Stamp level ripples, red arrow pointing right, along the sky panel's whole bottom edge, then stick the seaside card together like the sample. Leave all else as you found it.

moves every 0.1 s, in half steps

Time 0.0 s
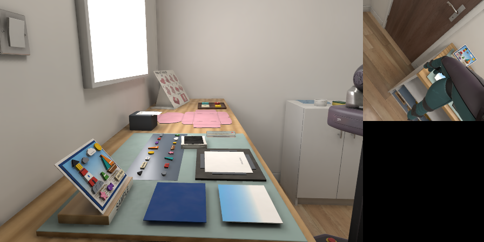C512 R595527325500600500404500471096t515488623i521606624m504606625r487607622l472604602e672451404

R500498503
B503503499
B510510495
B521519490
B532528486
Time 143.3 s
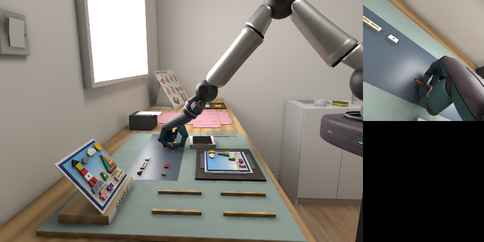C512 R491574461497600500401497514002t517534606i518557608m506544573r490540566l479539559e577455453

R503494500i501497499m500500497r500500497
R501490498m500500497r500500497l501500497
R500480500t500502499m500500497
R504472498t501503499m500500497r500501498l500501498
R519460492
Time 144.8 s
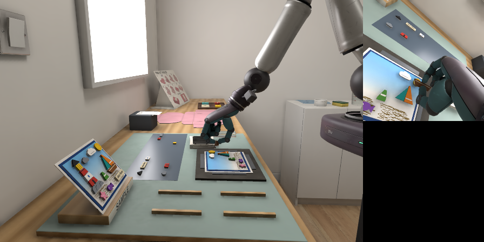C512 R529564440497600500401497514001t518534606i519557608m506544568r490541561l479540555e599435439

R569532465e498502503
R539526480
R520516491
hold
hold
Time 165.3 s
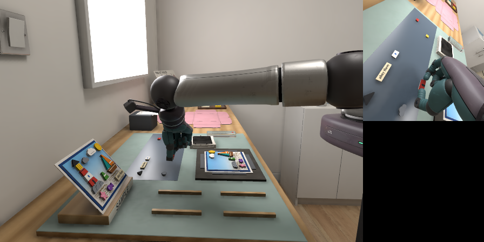C512 R493567419501600503517497598011t518528606i517565608m507543568r490541561l479540555e573508357

R618470486
R632480485500498500500
R636492485e608480435
R636500485500498500500e611488440
R628512486e604500449
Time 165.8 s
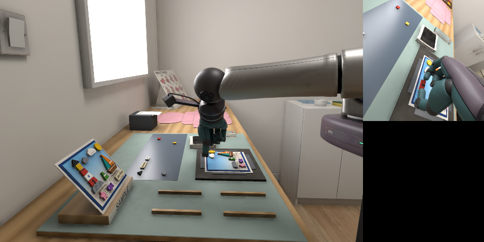C512 R517563416500600503516497599011t518528606i517565608m507543568r490541561l479540555e592503344

R615520486e598502457
R589528491e572510470
R561532494
R535524497
R517514501
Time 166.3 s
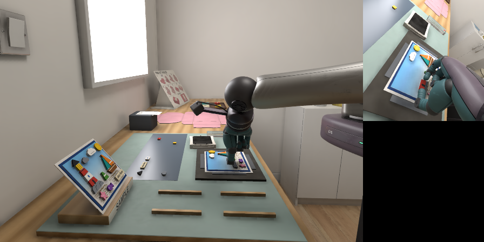C512 R533568414500600503515497599011t518528606i517565608m507543568r490541561l479540555e606504338

hold
hold
R502500501
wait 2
R500502503
R500506503
R500510503
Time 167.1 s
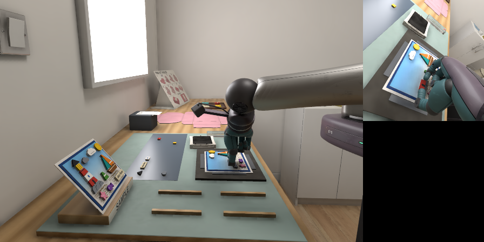C512 R534569414500600503515497599011t518528606i517565608m507543568r490541561l479540555e606505338

R502512501
R502512501
Ri501498499r500500499l500500499
R503504502t500501500i500499500l500500499
R503502502t500499500i500501500r500500501l500500501
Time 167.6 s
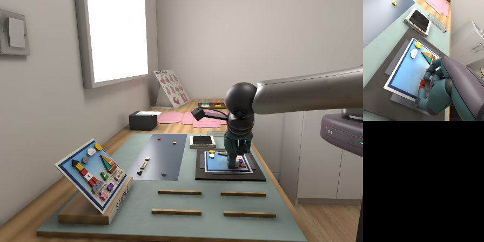C512 R534571414500600503515497599011t518528606i518565608m507543568r491541560l478540554e606506338

Rt500497500i500502500r500500501l500500501
Ri500502500
Rt500499500m500500502r500500502l500500501
R502496501m500500504l500500502
R500488503492500501500m500500505
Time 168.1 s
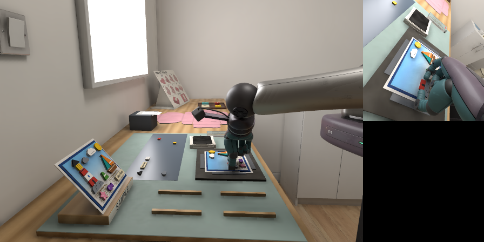C512 R534571414500600503515497599014t518526606i518567608m507543570r491541562l478540556e606506338

R502480501486500502500r499500502l500500502
R502482481480500502500m499500502
R504492462479500504500r500500502
R504506462483500502500m500500501r500500502
R504518475l501499501
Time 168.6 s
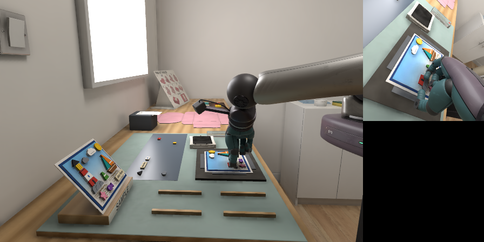C512 R534569410499600494515507599014t518526606i518567608m506543574r490541565l478540558e607499339

R503518490e501508498
hold
hold
Ri499501501
hold
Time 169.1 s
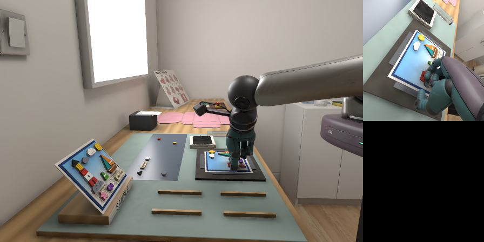C512 R534571408498600491515509598014t518526606i518567606m507543574r490541566l479539559e607499338

Ri499501502
R503506500
R503494500
R496480502
R469466514500500500500t500503499i500498500m500500499r500500499l500500499
R435456530503500500500t499501500i500499499m499500500r500499500l500500501
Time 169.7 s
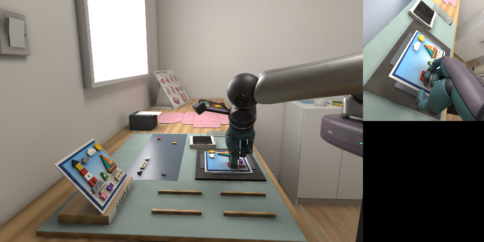C512 R533569408499600491515509598014t518527606i517568608m507543574r490541566l479539559e606498339

R400458546506500499500i500499500l500500501e407504536
R377468556508500499500t500499501m500500501e388516549
R366480560508500499500e380526558
R361488563508500499500e376530570
R361496563508500499500e378532580
